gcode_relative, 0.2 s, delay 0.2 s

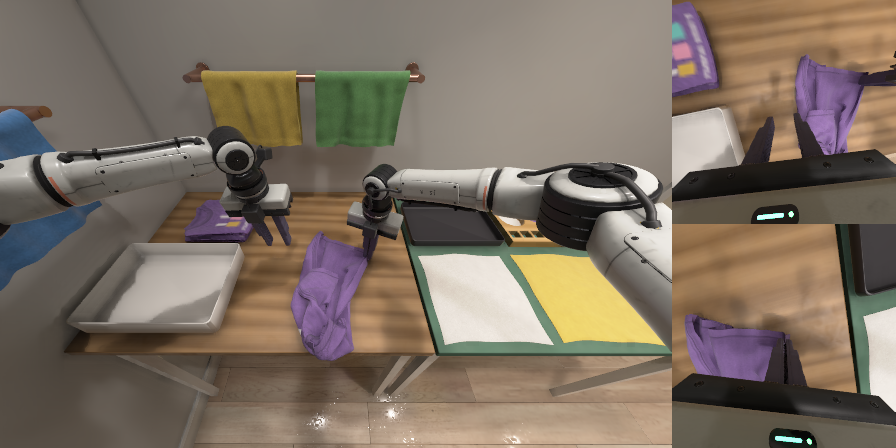R 563 -95 810, 5 0 -100, -40 -92 -2, 3. L 525 146 913, 12 -9 -99, -6 -99 9, 37. Base. Head 0 45. Camera 151 0 1344, 71 0 -71, 0 -100 0

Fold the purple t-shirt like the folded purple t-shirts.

T1 G91 G1 X2.2 Y-6.7 Z2.4 A-0.1 B-0.8 C1.5 S3.7
T2 G91 G1 X19.4 Y-10.8 Z-9.5 A1.0 B-2.0 C-0.7 S36.5
